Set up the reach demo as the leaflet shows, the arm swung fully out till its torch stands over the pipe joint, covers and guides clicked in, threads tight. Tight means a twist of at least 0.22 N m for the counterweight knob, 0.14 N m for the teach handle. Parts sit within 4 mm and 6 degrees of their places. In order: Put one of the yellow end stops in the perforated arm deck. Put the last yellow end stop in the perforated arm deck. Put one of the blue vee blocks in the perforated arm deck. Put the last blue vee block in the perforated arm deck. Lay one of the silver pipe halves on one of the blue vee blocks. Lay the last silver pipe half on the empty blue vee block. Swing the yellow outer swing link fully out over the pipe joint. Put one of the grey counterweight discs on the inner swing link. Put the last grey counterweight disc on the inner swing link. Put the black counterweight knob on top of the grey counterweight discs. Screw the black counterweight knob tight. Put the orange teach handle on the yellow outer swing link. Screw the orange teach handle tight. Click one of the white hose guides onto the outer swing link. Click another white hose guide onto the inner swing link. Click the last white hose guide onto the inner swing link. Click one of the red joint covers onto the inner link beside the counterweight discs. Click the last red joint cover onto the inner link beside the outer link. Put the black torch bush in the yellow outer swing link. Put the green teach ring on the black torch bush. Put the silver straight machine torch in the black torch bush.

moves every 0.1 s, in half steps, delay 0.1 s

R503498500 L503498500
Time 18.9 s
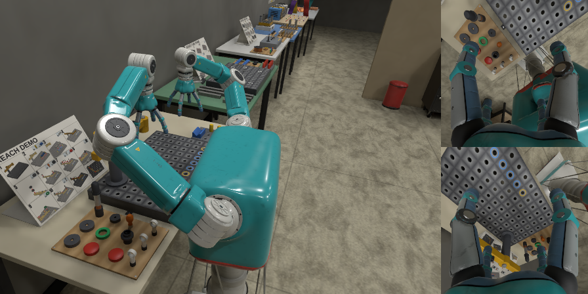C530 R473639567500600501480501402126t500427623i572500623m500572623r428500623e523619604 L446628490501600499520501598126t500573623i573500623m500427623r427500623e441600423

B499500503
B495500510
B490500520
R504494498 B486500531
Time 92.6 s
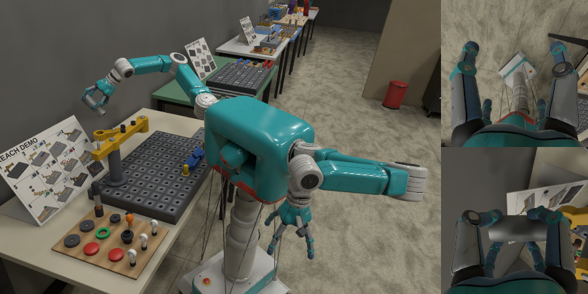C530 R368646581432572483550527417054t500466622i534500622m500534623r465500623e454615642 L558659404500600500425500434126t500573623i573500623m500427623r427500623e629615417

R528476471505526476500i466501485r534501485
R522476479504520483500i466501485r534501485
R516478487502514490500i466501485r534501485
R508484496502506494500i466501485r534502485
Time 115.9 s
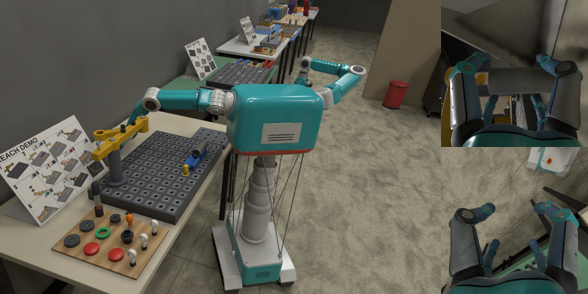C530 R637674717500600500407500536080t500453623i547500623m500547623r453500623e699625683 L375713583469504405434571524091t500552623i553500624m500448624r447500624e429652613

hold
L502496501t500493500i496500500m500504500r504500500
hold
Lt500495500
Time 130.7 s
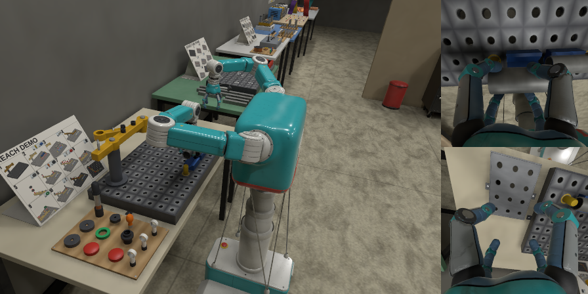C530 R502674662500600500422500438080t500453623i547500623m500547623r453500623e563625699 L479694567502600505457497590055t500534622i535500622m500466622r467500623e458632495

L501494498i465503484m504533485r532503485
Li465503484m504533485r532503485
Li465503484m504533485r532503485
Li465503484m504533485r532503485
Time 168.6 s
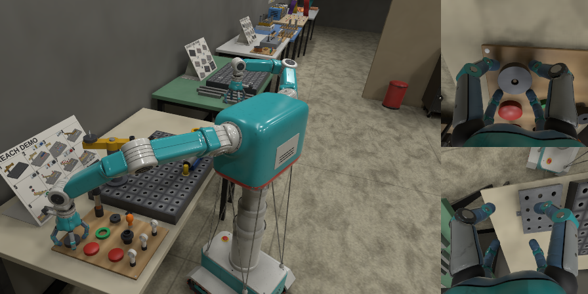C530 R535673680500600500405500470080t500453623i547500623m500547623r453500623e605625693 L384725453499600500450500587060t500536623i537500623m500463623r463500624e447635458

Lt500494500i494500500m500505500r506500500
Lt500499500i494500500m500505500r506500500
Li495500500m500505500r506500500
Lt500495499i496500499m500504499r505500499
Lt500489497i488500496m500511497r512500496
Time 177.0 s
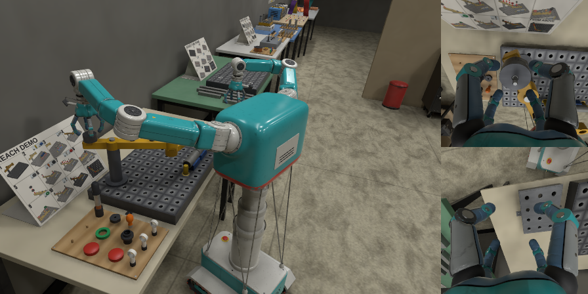C530 R535673680500600500405500470080t500453623i547500623m500547623r453500623e605625693 L381656531499600498450502586063t500538623i538500623m500462623r462500623e434621486

L491466450503474500500
L495476431500466500500
L502484421500464500500
L512494418502464501500
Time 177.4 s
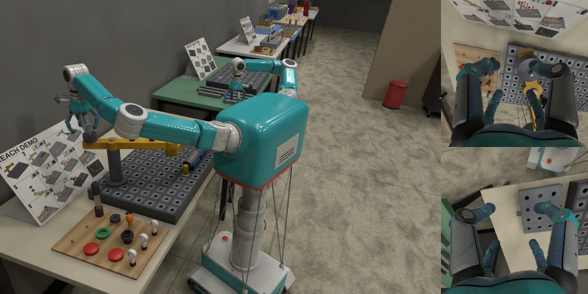C530 R535673680500600500405500470080t500453623i547500623m500547623r453500623e605625693 L379650522499600498435501576063t500538623i538500623m500462623r462500623e436619483

L520500419502462501500
L528508422500462500500
L535516427500464500500
L542526434502464501500
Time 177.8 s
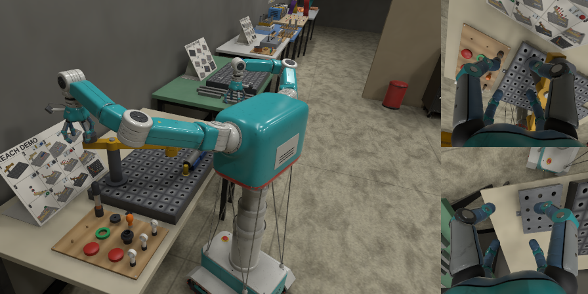C530 R535673680500600500405500470080t500453623i547500623m500547623r453500623e605625693 L383650505499600499417500555063t500538623i538500623m500462623r462500623e443619470

L545532439503464500500
L550540447501464498500
L549546454500462500500
L548552463502462501500
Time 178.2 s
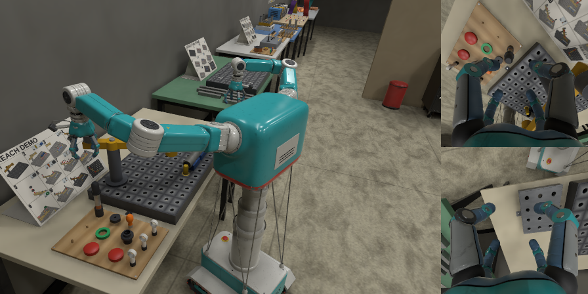C530 R535673680500600500405500470080t500453623i547500623m500547623r453500623e605625693 L392658492499600499405500531063t500538623i538500623m500462623r462500623e454618456

L547558467503464500500
L544562475501464498500e544500470
L543566481501464498500e537502475
L539568486502464501500e530500482
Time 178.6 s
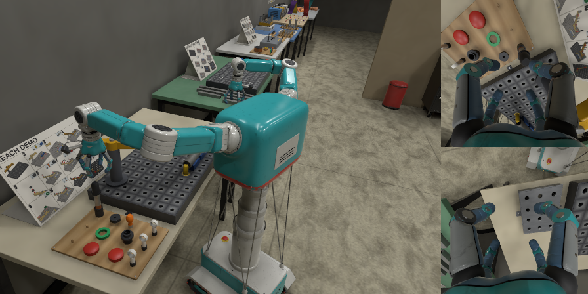C530 R535673680500600500405500470080t500453623i547500623m500547623r453500623e605625693 L402671484499600499400499504063t500538623i538500623m500462623r462500623e465617448

L535570488502464501500
L530572492500472500500
L526574494501482498500
L521570495501490498500
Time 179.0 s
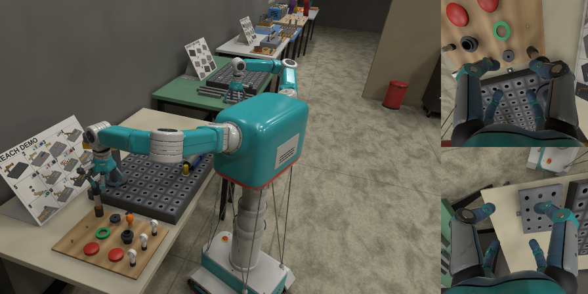C530 R535673680500600500405500470080t500453623i547500623m500547623r453500623e605625693 L410687482499600499402499479063t500538623i538500623m500462623r462500623e470617445

L517562497
L511554498
L507546500
L504538501
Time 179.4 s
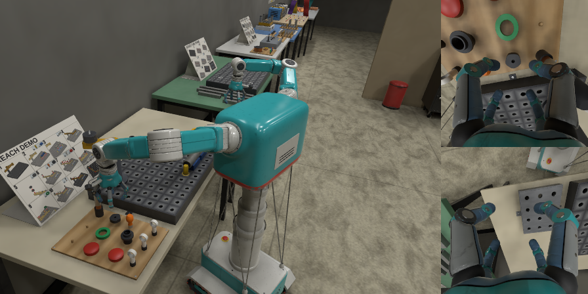C530 R535673680500600500405500470080t500453623i547500623m500547623r453500623e605625693 L413701481500600500403500474063t500538623i538500623m500462623r462500623e469617446

L503530500
L501516498
hold
hold
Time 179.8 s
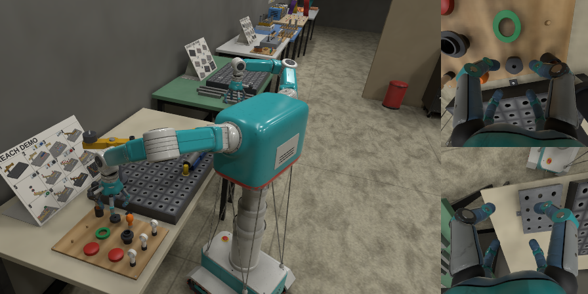C530 R535673680500600500405500470080t500453623i547500623m500547623r453500623e605625693 L414708482500600500403500474063t500538623i538500623m500462623r462500623e466618447

L502516501t500498500i499500500m500501500r502500500
L505538503i497500500m500503500r504500500
L503552502t500493499i490500499m500510498r510500498
L502554501t500498500i498500500m500502500r502500500
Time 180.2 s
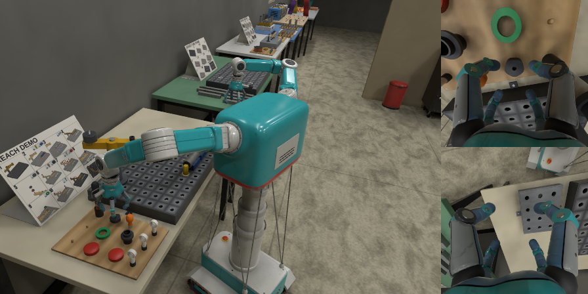C530 R535673680500600500405500470080t500453623i547500623m500547623r453500623e605625693 L414713482500600500403500474062t500537623i537500623m500462623r463500623e464619448

L503544500t500493499i491500498m500509498r509500498
L501530498t500501501i502500501m500498501r497500501
L500514500
hold
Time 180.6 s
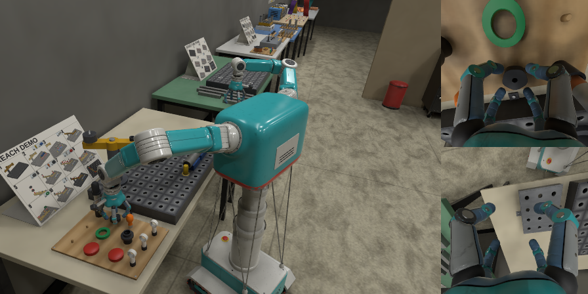C530 R535673680500600500405500470080t500453623i547500623m500547623r453500623e605625693 L415723482500600500403500474049t500532623i530500622m500470622r470500622e459621451

Lt500501500r498500500
Li501500500
Lt500495500i495500500m500504500r505500500
Lt500494500m500505500
L501496498t500494500i495500500m500505500r505500500
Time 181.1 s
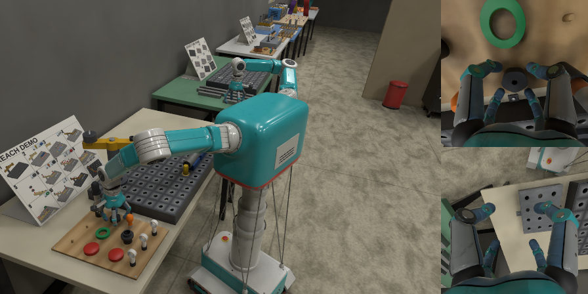C530 R535673680500600500405500470080t500453623i547500623m500547623r453500623e605625693 L415724482500600500403500474051t500532623i532500623m500467623r467500623e459622451

Lt500494500i494500500m500505500r505500500
L501498498t500494500i495500500m500505500r505500500
Lt500494500i494500500m500505500r505500500
Lt500499500i497500500m500501500r505500500
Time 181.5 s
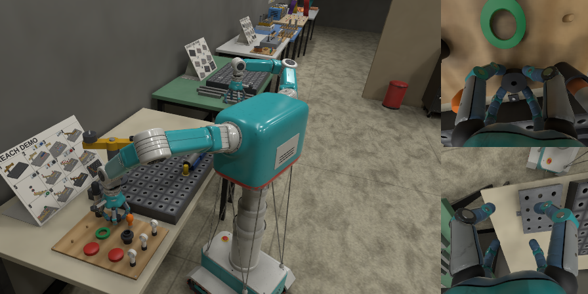C530 R535673680500600500405500470080t500453623i547500623m500547623r453500623e605625693 L415724482500600500403500474040t500525624i527500624m500473623r473500623e459622451

Lt500496499i496500499m500504499r503500499
Lt500491496i488500495m500512496r511500496
Lt500485493i481500491m500519492r518500492
Lt500484493i479500490m500521491r520500491
Li480500491
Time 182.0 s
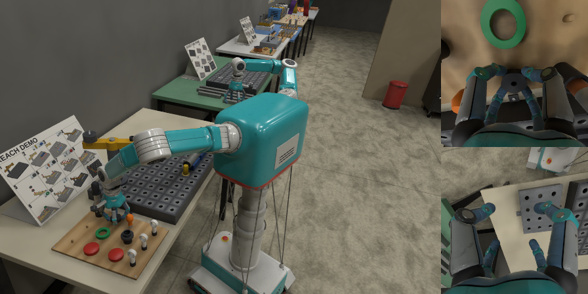C530 R535673680500600500405500470080t500453623i547500623m500547623r453500623e605625693 L415724482500600500403500474037t500524623i525500623m500474623r475500623e459622451

hold
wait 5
L501482498
L501466498
L503456500
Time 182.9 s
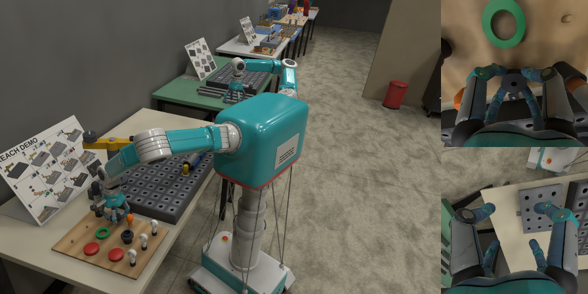C530 R535673680500600500405500470080t500453623i547500623m500547623r453500623e605625693 L415722482500600500403500474036t500523623i525500623m500474623r475500623e460621450

L503456500
L500470500
L500486500
hold
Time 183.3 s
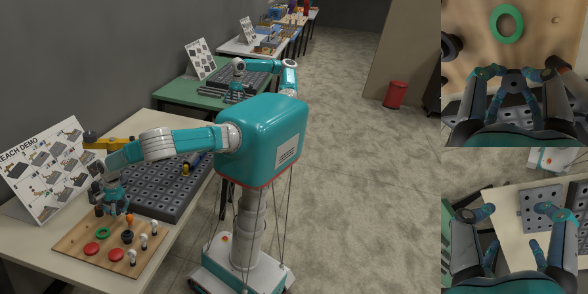C530 R535673680500600500405500470080t500453623i547500623m500547623r453500623e605625693 L415715482500600500403500474036t500523623i525500623m500474623r475500623e463619449

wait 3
L500498500
L499498502
hold
hold
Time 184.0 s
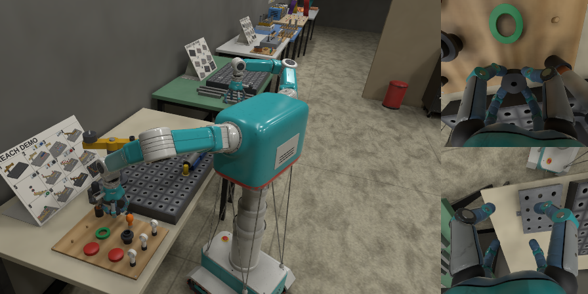C530 R535673680500600500405500470080t500453623i547500623m500547623r453500623e605625693 L415715482500600500403500474036t500523623i525500623m500474623r475500623e463619449

hold
L501482498500494500500
L503464502500488500500e518498488
L506446509500480500500
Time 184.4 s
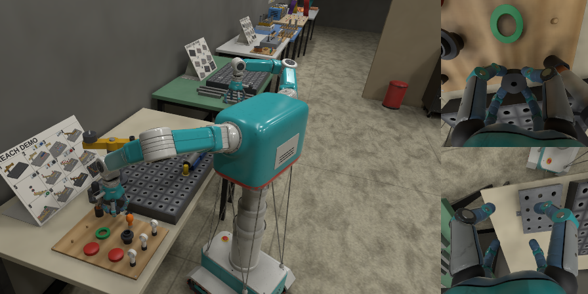C530 R535673680500600500405500470080t500453623i547500623m500547623r453500623e605625693 L415713482500600500404500471036t500523623i525500623m500474623r475500623e464619448

L506436516502472501500
L507426525500466500500
L507418535500464500500
L506416541500464500500
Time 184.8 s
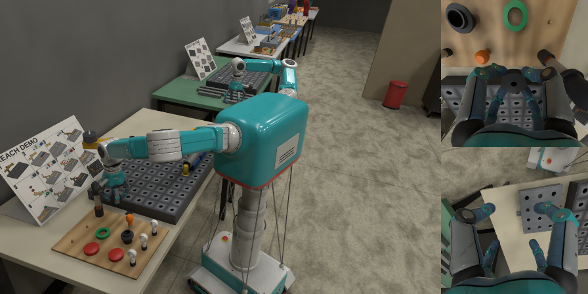C530 R535673680500600500405500470080t500453623i547500623m500547623r453500623e605625693 L416699486499600500412499452036t500523623i525500623m500474623r475500623e469617446

L503418544501464498500
L500418549501462498500
L496420551501462498500
L491422555500464500500
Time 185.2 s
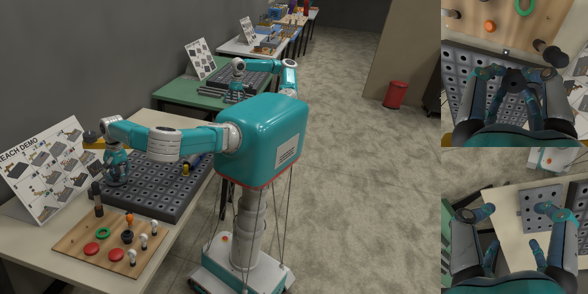C530 R535673680500600500405500470080t500453623i547500623m500547623r453500623e605625693 L416682496500600500429500430036t500523623i525500623m500474623r475500623e468616446

L486424554500464500500
L482426556501464498500
L478428555501464498500
L471428555500462500500
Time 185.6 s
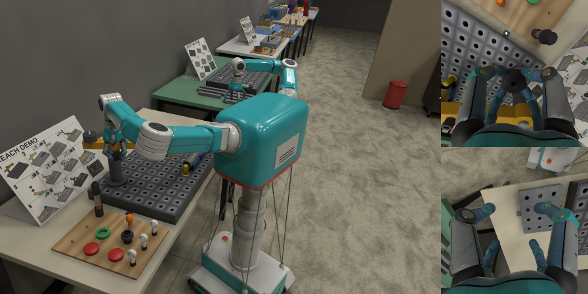C530 R535673680500600500405500470080t500453623i547500623m500547623r453500623e605625693 L413666508500600500450500413036t500523623i525500623m500474623r475500623e460617452

L465430553500462500500
L458434553500464500500
L453438550500464500500t500486494i481499492m500521491r519499492e447496568
L445442547500464500500e455488571
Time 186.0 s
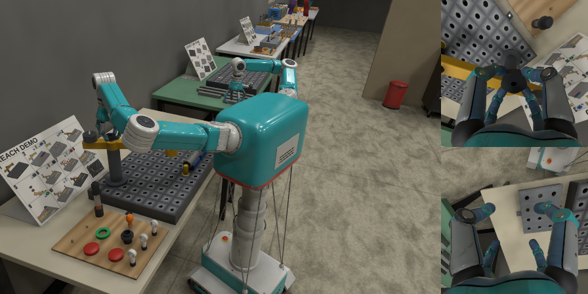C530 R535673680500600500405500470080t500453623i547500623m500547623r453500623e605625693 L404652520501600499476500403036t500523623i525500623m500474623r475500623e448618463

L438448542500464500500i481499492r519499492
L435458533500464500500i481499492r519499492
L436470525499464502500i481499492r519499492
L441484517500464503500i481499492r519499492
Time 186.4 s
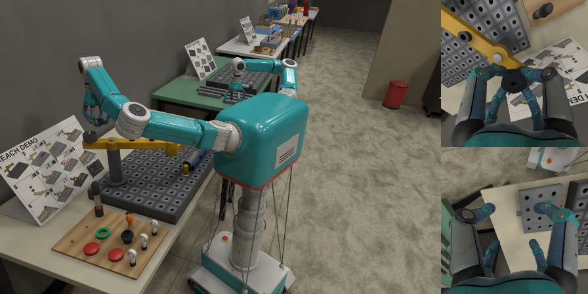C530 R535673680500600500405500470080t500453623i547500623m500547623r453500623e605625693 L391643529501600499503499400036t500523623i525500623m500474623r475500623e439616479

L451498510500468503500i481499492r519499492
L467510501500476500500i481499492r519499492
L483516500500484500500i481499492r519499492
L494510498i481499492r519499492
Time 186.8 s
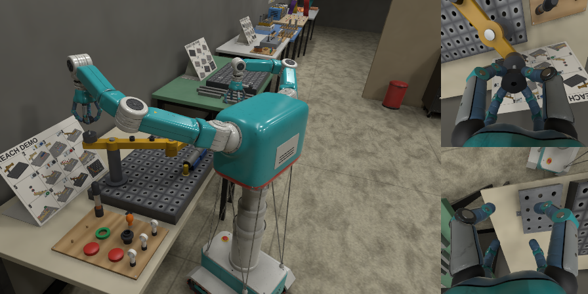C530 R535673680500600500405500470080t500453623i547500623m500547623r453500623e605625693 L381644531501600499524499403036t500523623i525500623m500474623r475500623e435616490

Li481499492r519499492
L501496498i481499492r519499492
Li481499492r519499492
L502498501i481499492r519499492
L502512501498500499500i481499492r519499492
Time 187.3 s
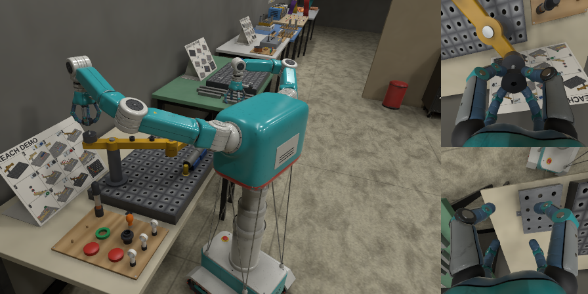C530 R535673680500600500405500470080t500453623i547500623m500547623r453500623e605625693 L381645531501600499526499403036t500523623i525500623m500474623r475500623e435616490

L500526503i481499492r519499492
L500528503i481499492r519499491
L500522500i481499492r519499491
L501510498i481499492r519499492
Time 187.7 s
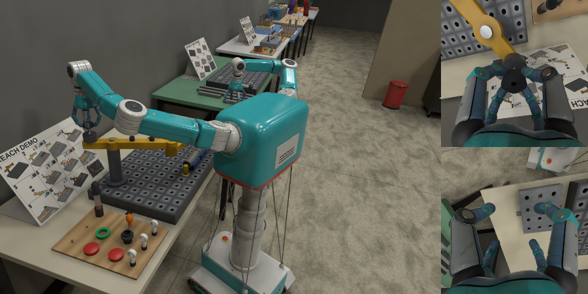C530 R535673680500600500405500470080t500453623i547500623m500547623r453500623e605625693 L381650532501600498525498403036t500523623i525500623m500474623r475500623e434618489

L503500500t500488495i484498494m500518492r516498493
L503496500t500490496i487498495m500515494r513498495
Li487498495r513498495
Li486498495r513498495
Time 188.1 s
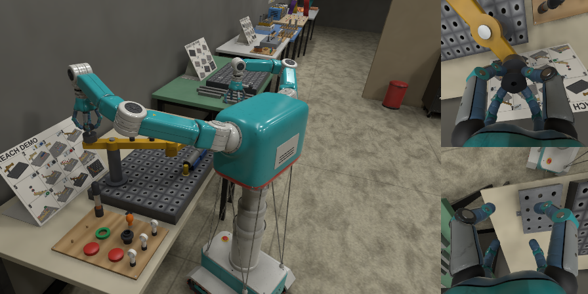C530 R535673680500600500405500470080t500453623i547500623m500547623r453500623e605625693 L381652531501600498526498403036t500524623i525500623m500474623r475500623e434619488

Li486498495r513498495
Li486498495r513498495
Li486498495r513498495
Li486498495r513498495
Li486498495m501515494r513498495
Li486498495m501515494r513498495
Li486498495m501515494r513498495
L503498500i486498495m501515494r513498495
L502502501503500502500i486498495m501515494r513498495
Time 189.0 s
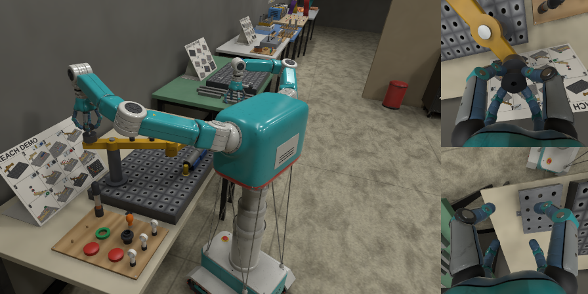C530 R535673680500600500405500470080t500453623i547500623m500547623r453500623e605625693 L381652531501600499526498403037t500524623i525500623m500474623r475500623e434619488

L500506503i486498495m501515494r514498495
L502508501i486498495m501515494r513498495
L500506503502524501500t500488495i484498494m501517493r515498494
L500500503500566503500t500487495i483498493m501519492r517498493
